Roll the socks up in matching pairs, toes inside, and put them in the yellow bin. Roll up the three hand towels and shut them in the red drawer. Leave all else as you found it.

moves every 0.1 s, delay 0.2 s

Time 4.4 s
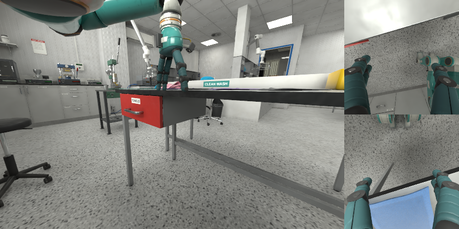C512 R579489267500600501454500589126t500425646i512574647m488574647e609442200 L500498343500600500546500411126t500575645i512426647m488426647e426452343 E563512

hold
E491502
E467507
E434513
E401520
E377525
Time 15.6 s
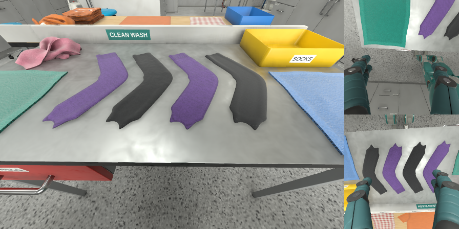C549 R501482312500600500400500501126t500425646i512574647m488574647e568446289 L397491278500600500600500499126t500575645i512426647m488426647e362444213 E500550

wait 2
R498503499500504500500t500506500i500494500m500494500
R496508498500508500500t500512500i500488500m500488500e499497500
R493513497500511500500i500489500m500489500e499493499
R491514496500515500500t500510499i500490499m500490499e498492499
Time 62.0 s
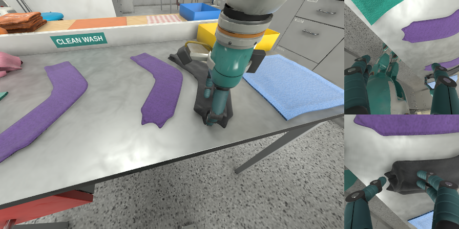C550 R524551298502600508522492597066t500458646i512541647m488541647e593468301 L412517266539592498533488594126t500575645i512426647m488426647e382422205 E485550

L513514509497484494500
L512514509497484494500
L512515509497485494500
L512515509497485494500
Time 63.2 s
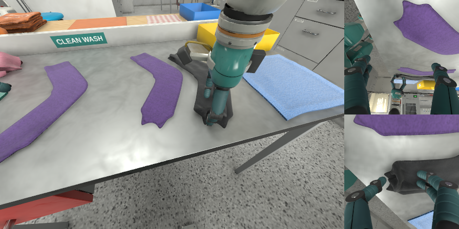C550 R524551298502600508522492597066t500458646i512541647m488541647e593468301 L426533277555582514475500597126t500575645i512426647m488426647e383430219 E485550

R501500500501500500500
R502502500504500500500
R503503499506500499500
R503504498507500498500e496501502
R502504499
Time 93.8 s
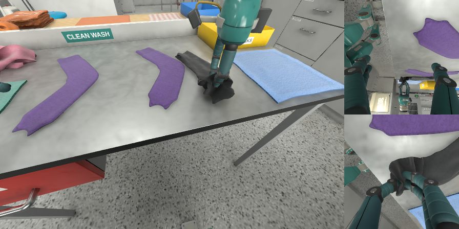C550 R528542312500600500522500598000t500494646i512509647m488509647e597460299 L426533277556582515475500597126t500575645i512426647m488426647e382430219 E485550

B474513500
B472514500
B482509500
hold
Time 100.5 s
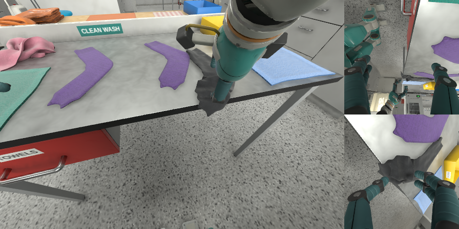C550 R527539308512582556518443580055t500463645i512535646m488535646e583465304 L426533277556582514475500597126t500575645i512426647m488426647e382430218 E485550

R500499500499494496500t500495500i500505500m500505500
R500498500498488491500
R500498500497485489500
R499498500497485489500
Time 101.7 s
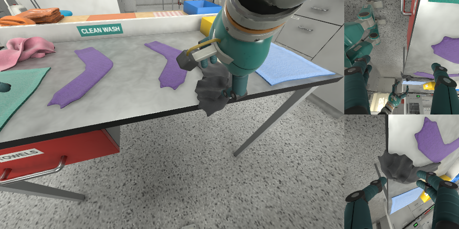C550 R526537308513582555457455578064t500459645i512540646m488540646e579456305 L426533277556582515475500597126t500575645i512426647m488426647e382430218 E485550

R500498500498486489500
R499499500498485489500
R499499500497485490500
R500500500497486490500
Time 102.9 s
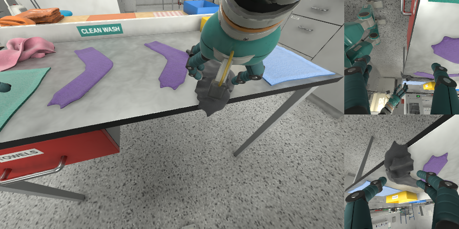C550 R526536307516581556406496533064t500459645i512540646m488540646e570446305 L426533277556582515475500597126t500575645i512426647m488426647e382430218 E485550

R499500498498486489500
R499500498498486488500e486492499
R498501498498486488500
R498501498498486489500
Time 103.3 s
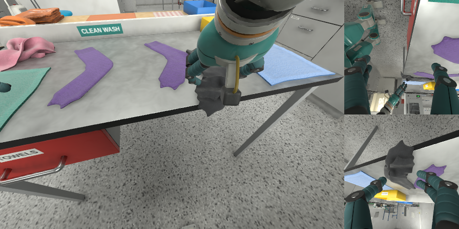C550 R526537307517580557402513511064t500459645i512540646m488540646e565444305 L426533277556582515475500597126t500575645i512426647m488426647e382430218 E485550

R498501497498486489500
R498501498499486489500
R498501498499487489500
R498501497498487489500
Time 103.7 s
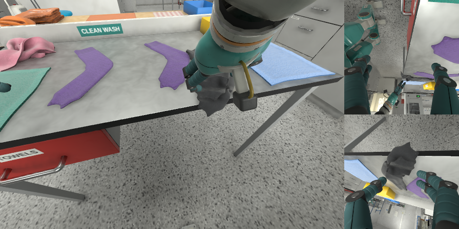C550 R525537306519579559405530490064t500459645i512540646m488540646e559442305 L426533277556582515475500597126t500575645i512426647m488426647e382430218 E485550

R497501497498486489500
R497502497498486489500
R497502497498486489500e483495497
R497502497498486489500
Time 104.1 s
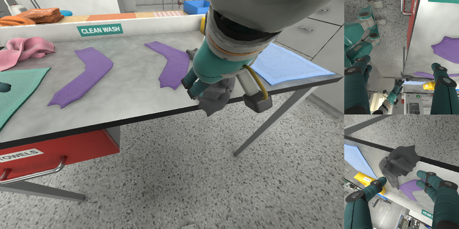C550 R524537305519577561416545470064t500459645i512540646m488540646e554440304 L426533277556582515475500597126t500575645i512426647m488426647e383430218 E485550

R498502496498486489500
R498501496499486489500
R497502496499486489500
R497502497498487489500
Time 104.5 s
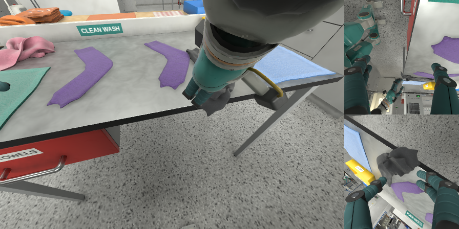C550 R523538304518576563430555454064t500459645i512540646m488540646e547438303 L426532277556582515475500597126t500575645i512426647m488426647e382430218 E485550

R498501498499492493500
hold
hold
hold
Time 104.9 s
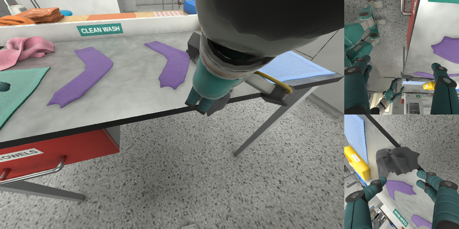C550 R522538303518574565448563442064t500459645i512540646m488540646e542438301 L426532277556582515475500597126t500575645i512426647m488426647e382430218 E485550

R500502500500498498500
R500504499501495494500
R499506498502493491500
R499508497503491489500
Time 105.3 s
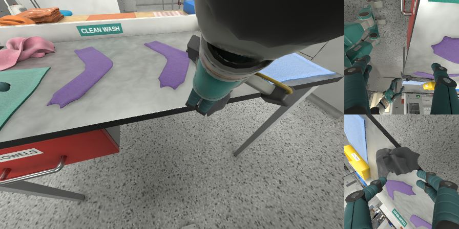C550 R522539303518574565450564441064t500459645i512540646m488540646e541438301 L426532277556582515475500597126t500575645i512426647m488426647e382430218 E485550

R498510497503490488500
R498512496503490488500
R498513495504492490500
R498515495506494492500
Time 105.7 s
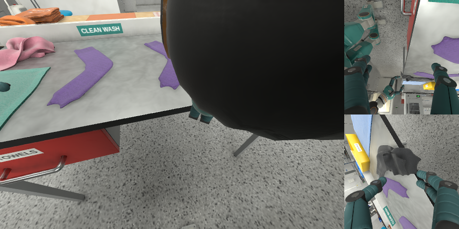C550 R522542302520568570468572439064t500459645i512540646m488540646e532442299 L426532277556582515475500597126t500575645i512426647m488426647e382430218 E485550

R496518494507497494500
R495521492508499496500
R495521492509500498500
R495520494509500498500
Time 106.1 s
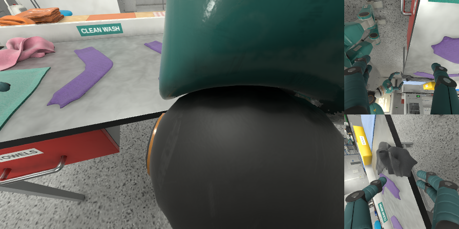C550 R521548300522560577484580443064t500459645i512540646m488540646e521453295 L426532277556582515475500597126t500575645i512426647m488426647e382430218 E485550

R497515498507500498500
R500511503504500499500
R504508511502500500500
R505506517
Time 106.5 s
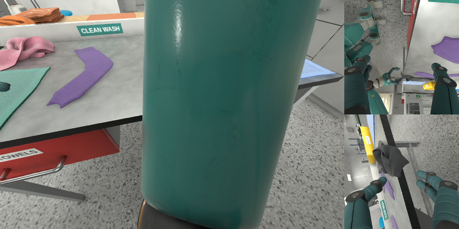C550 R519556298524548584487587453064t500459645i512540646m488540646e514467290 L426532277556582515475500597126t500575645i512426647m488426647e382430218 E485550

R506504518
R505502515
R503500508
hold
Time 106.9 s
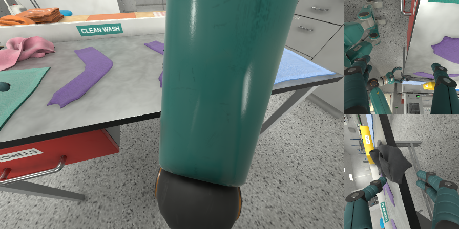C550 R521559305524547585487588455064t500459645i512540646m488540646e516468292 L426532277556582515475500597126t500575645i512426647m488426647e382430218 E485550

hold
hold
R504501503
R509501506e502498501
R511501506
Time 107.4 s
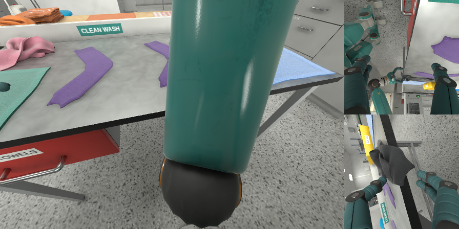C550 R522559306524547585487588455064t500459645i512540646m488540646e517467292 L426532277556582515475500597126t500575645i512426647m488426647e382430218 E485550

R509500505
R506500503
R503499502
R502495501
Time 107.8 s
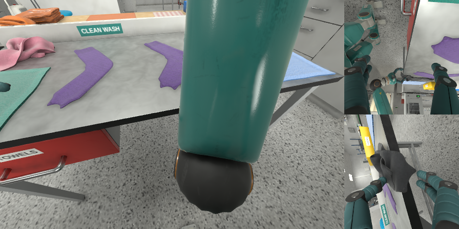C550 R526560309524547585487588455064t500459645i512540646m488540646e519467293 L426533277556582515475500597126t500575645i512426647m488426647e382430218 E485550

R501492501
R501494500
R500498500
hold
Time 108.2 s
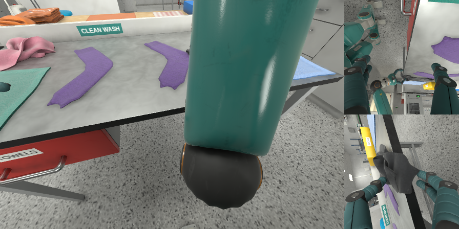C550 R527558309524547585487588455064t500459645i512540646m488540646e520465294 L426533277556582515475500597126t500575645i512426647m488426647e382430218 E485550

hold
Rt500501500i500499500m500499500
R501500498t500509500i500491500m500491500
R501500496t500512500i500488500m500488500
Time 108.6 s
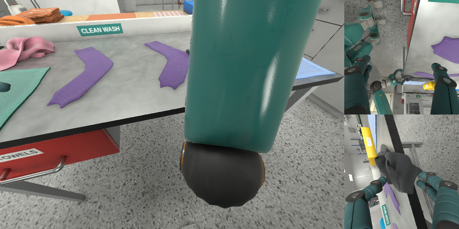C550 R527557309524547585487588455064t500459645i512540646m488540646e520464294 L426533277556582515475500597126t500575645i512426647m488426647e382430218 E485550

R501500495t500512500i500488500m500488500
R501500494499500500500t500512500i500488500m500488500
R501499495t500511500i500489500m500502500
R500499496t500504499i500497499m500497499
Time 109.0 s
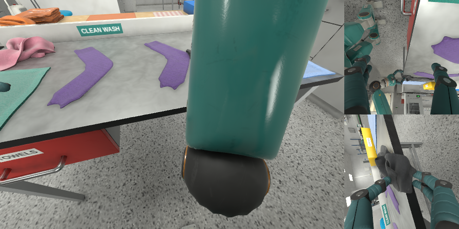C550 R527557307524547585487588454042t500470645i512529646m488530647e519465294 L426533277556582515475500597126t500575645i512426647m488426647e382430218 E485550

R500499496t500507498i500495499m500493499
R500498496499500500500t500502500i500497500m500495500
R500498496m500496501
R500497497m500497501
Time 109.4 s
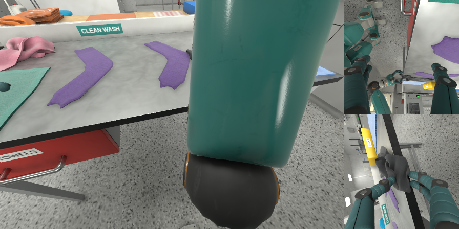C550 R527557305524548584487588454027t500479644i512522646m488524646e519465294 L426533277556582515475500597126t500575645i512426647m488426647e382430218 E485550

R500497497t500502500i500499500m500498500
R499497498499500501500t500507498i500495499m500494499
R499497498t500501500i500499500m500499500
R500497499t500498500m500498500
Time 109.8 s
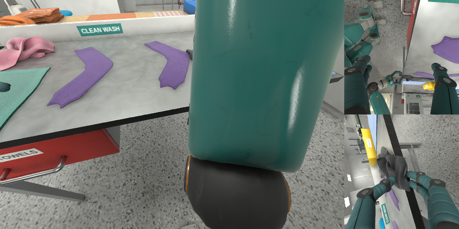C550 R527555304524549584487587453023t500480645i512519646m488521647e519464294 L426533277556582515475500597126t500575645i512426647m488426647e382430218 E485550

R500497500t500496501
R500497501i500502501
R500498501499500500500
R500499501i500501500
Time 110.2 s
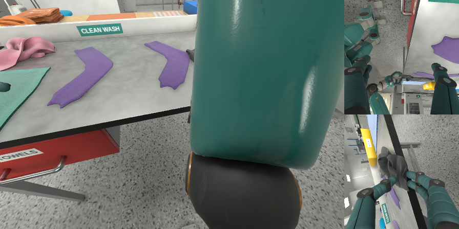C550 R527554304523550584486587452021t500480645i512518646m488519646e519463294 L426533277556582515475500597126t500575645i512426647m488426647e382430218 E485550

hold
hold
R500499500
R500497500499500500500
R500495501498500501500
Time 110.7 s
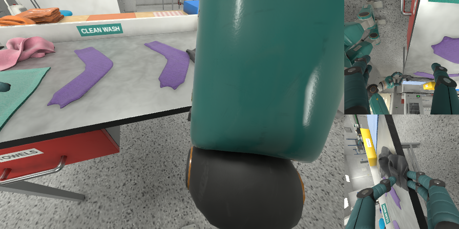C550 R527554304523550583486586451022t500480645i512519646m488519646e520461294 L426533277556582515475500597126t500575645i512426647m488426647e382430218 E485550

R500494501498500501500
R500494502498500500500
R500494503497500500500
R501495504497500501500
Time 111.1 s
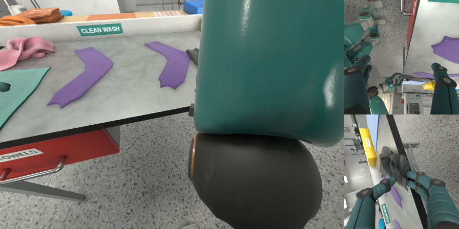C550 R527552304523552582486585450022t500480645i512519646m488519646e521458295 L426533277556582515475500597126t500575645i512426647m488426647e382430218 E485550

R502496505497500501500
R502497505496500501500
R501497505497500501500
R501498505497500501500e511492505
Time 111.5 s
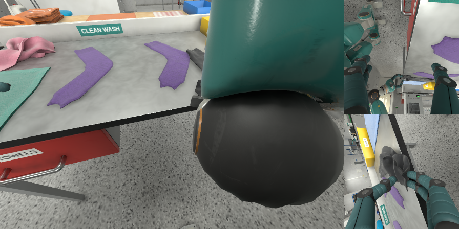C550 R527550306522556580485583446022t500480645i512519646m488519646e523454297 L426533277556582515475500597126t500575645i512426647m488426647e382430218 E485550

R502498506497500501500e515494507
R502498506497500501500e515495506
R501499506e514496506
R501499506498500500500e513497505
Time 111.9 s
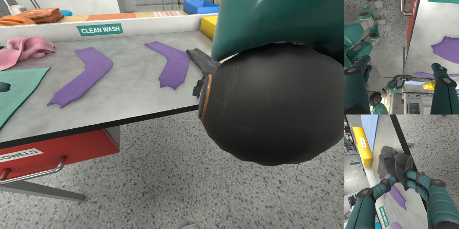C550 R528549308521561576483579441022t500480645i512519646m488519646e528450299 L426533277556582515475500597126t500575645i512426647m488426647e382430218 E485550

R502499506498500500500e513497505
R502499506498500501500e514497505
R502499504498500501500
hold
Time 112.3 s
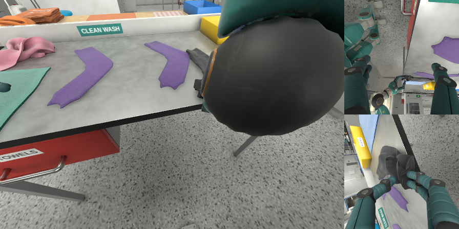C550 R529548311521563574483577439022t500480645i512519646m488519646e534448301 L426533277556582515475500597126t500575645i512426647m488426647e382430219 E485550

R500500500
hold
hold
R501501502495500501500e515496504
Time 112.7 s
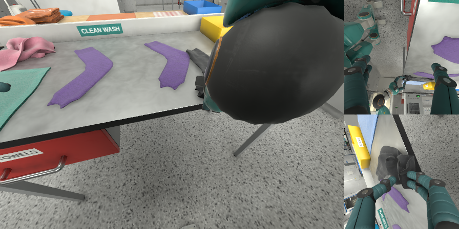C550 R529548311521565574483576438022t500480645i512519646m488519646e537447302 L426533277556582515475500597126t500575645i512426647m488426647e382430218 E485550

R502501504488500503500e535490508
R502501506484500504500e548487509
R502501505483500504500e549489506
R502501505483500505500e548492503
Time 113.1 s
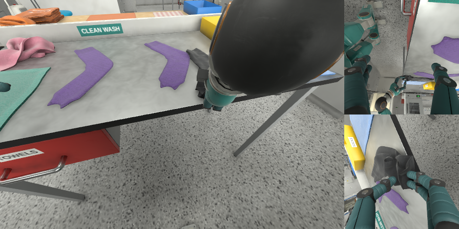C550 R529549312519573566480568429022t500480645i512519646m488519646e544445304 L426533277556582515475500597126t500575645i512426647m488426647e382430218 E485550

R502501505484500505500e545495500
R503502505483500504500e537494498
R502502504483500504500
R501503504483500505500
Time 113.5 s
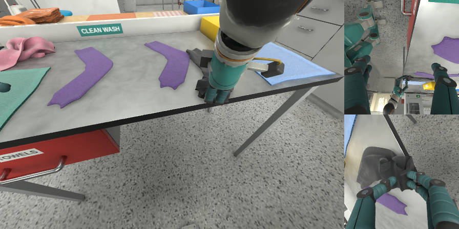C550 R530550313513588545476547415022t500480645i512519646m488519646e565442305 L426533277556582515475500597126t500575645i512426647m488426647e382430218 E485550

R502503504483500505500e521496496
R502502503488500504500e516501498
hold
hold
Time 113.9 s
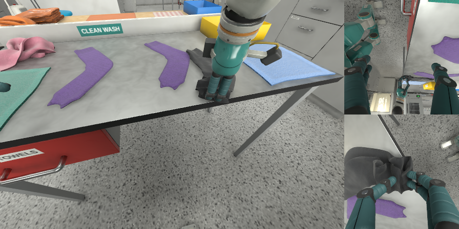C550 R530551314506597522473523406022t500480645i512519646m488519646e575439303 L426533277556582515475500597126t500575645i512426647m488426647e382430218 E485550

hold
hold
hold
R500500500
Rt500504500i500496500m500495500
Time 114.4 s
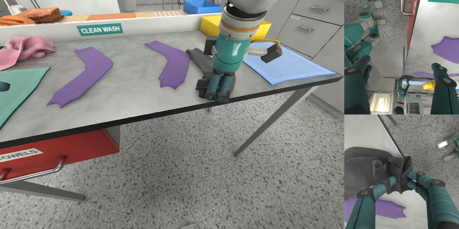C550 R530551314505598520473521406022t500480645i512519646m488519646e577439303 L426532277556582515475500597126t500575645i512426647m488426647e382430218 E485550

R499500499499500500500
R499501498t500504500i500496500
R499501498499500500500t500504500i500495500m500495500
R500501498t500504500m500495500
R500501498t500504500i500495500m500495500
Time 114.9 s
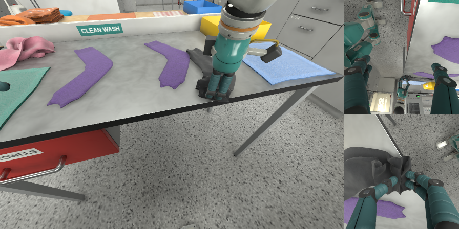C550 R530551314505598519473520406015t500483645i512516646m488514646e577439303 L426532277556582515475500597126t500575645i512426647m488426647e382430218 E485550

R500501498499500500500t500504500i500495500m500495500
R499501498t500504500i500495500m500495500
R499500498499500501500t500505500i500495500m500495500
R500500499t500505500i500495500m500494500
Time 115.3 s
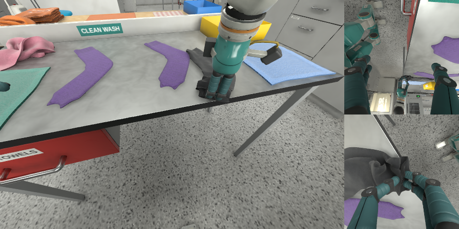C550 R530551313505598519473519406007t500487645i512512647m488510647e577439303 L426532277556582515475500597126t500575645i512426647m488426647e382430218 E485550

R501500501499500500500t500506500i500494500m500494500
Rt500502499i500493499m500493499
Ri500492499
Rt500507497i500495498m500493497
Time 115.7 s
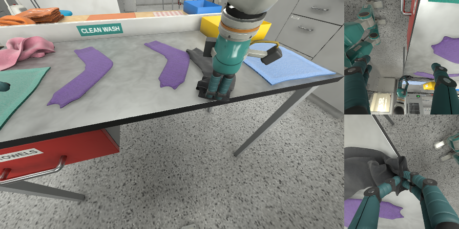C550 R529552313505598517473518405001t500489647i512508648m488507648e577439303 L426532277556582515475500597126t500575645i512426647m488426647e382430218 E485550

Rt500513495i500493496m500491496
Rt500518493i500490494m500488494
Rt500518492i500488494m500487493
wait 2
R500497499499500501500
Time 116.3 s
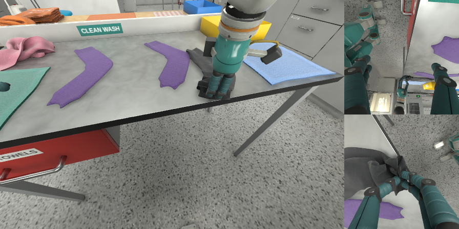C550 R529551313505598517473517405000t500489647i512505647m488504647e577439303 L426532277556582515475500597126t500575645i512426647m488426647e382430218 E485550

R500493498497500501500
R500488498496500501500
R500486499495500501500
R500485500492500502500
R501484501489500502500
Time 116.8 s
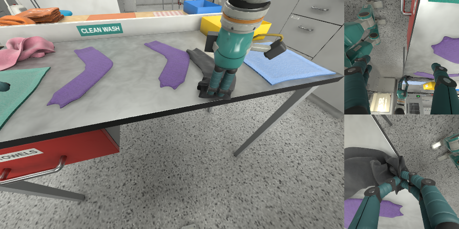C550 R529549312504599514473515405000t500490647i512505647m488504647e579437302 L426532277556582515475500597126t500575645i512426647m488426647e382430218 E485550

R501484502487500503500
R501484502485500504500
R501488503483500505500
R502492504483500505500
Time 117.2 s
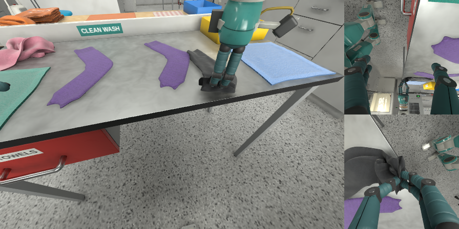C550 R529542312500600499473499404000t500490647i512505647m488504647e584435300 L426532277556582515475500597126t500575645i512426647m488426647e382430218 E485550

R502497506483500505500
R502500508483500505500
R503503511483500505500
R504503513484500505500e491523506
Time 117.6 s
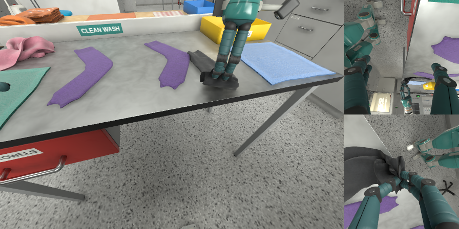C550 R530538314493596474474473407000t500490646i512505647m488504647e589441300 L426532277556582515475500597126t500575645i512426647m488426647e382430218 E485550

R504504513484500504500e487523507
R503504513484500504500e485527507
R503508512486500504500e484529506
R504507514489500504500
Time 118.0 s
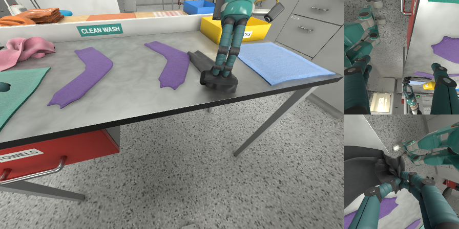C550 R531539319486586452476450417000t500490646i512505647m488504647e586451303 L426532277556582515475500597126t500575645i512426647m488426647e382430218 E485550

R504510512489500503500
R504514511489500503500e477539502
R503514510491500502500e476537499
R503514507494500501500e475530498
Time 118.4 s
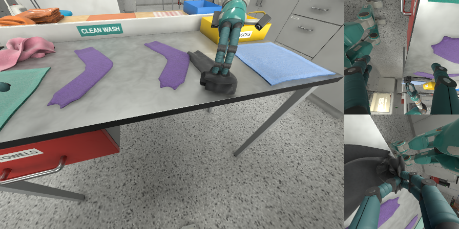C550 R533542324482575436480433428000t500491646i512505647m488504647e578464305 L426533277556582515475500597126t500575645i512426647m488426647e382430218 E485550

R501510505497500501500
R501509502
hold
R500502501500500500500
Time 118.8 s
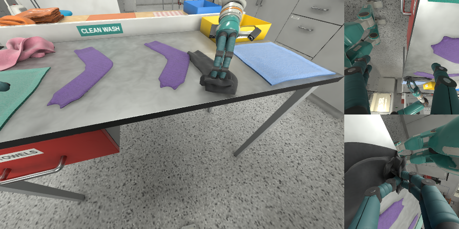C550 R534547327480567429482426435000t500491646i512505647m488505647e568478305 L426532277556582515475500597126t500575645i512426647m488426647e382430218 E485550

hold
hold
R501500503501500499500
R502500507503500499500
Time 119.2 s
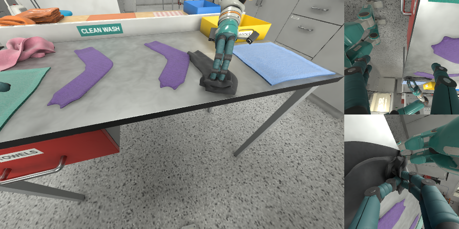C550 R534549328480567428482426436000t500491646i512505647m488505647e566480304 L426533277556582515475500597126t500575645i512426647m488426647e382430218 E485550

R502500508504500499500
R503499507503500499500
R502500505
hold
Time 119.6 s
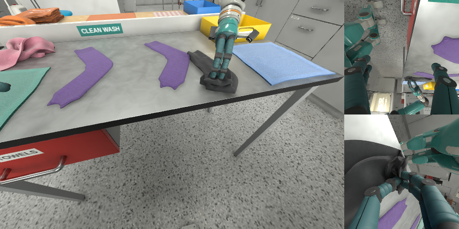C550 R534549329481569430482428434000t500491646i512505647m488505647e565479304 L426533277556582515475500597126t500575645i512426647m488426647e382430218 E485550

hold
hold
R501501502505500499500i500489495
R501503504510500497500t500508496i500496497m500495497
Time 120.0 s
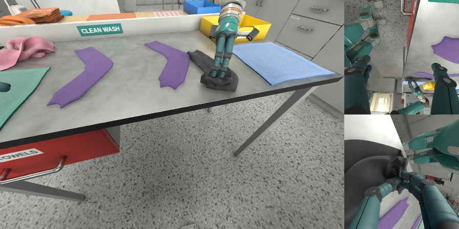C550 R535549331481570431481429432000t500491646i512505647m488505647e564480304 L426533277556582515475500597126t500575645i512426647m488426647e382430218 E485550

R502502505512500497500t500494499i500510499m500510499
R501502504511500497500t500484499i500519499m500519499
R501500504511500497500t500482500i500520500m500521500
R500500504512500497500t500484500m500516500e516478500
